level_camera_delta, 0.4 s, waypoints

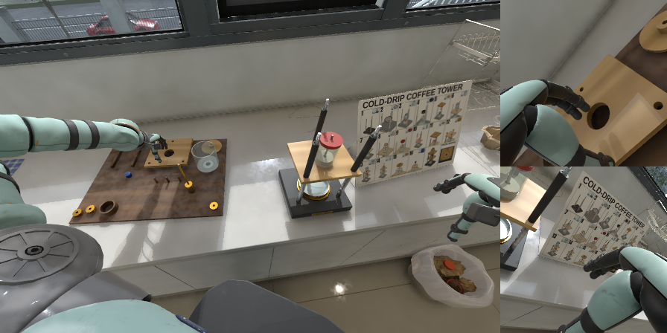R 342 330 159, 0 100 0, 38 0 93, 81, tips 13 -10 103, 18 89 104, 3 90 105. L -362 525 511, 1 100 0, 4 0 -100, 56, tips 13 -5 105, 20 -73 105, 5 -74 105. Base. Head 22 45. Camera 1383, -3 77 64, 100 4 0

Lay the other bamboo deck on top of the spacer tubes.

R500500500t500500500 L503546500500500501500t500500500i500500500m500500500 B500500500
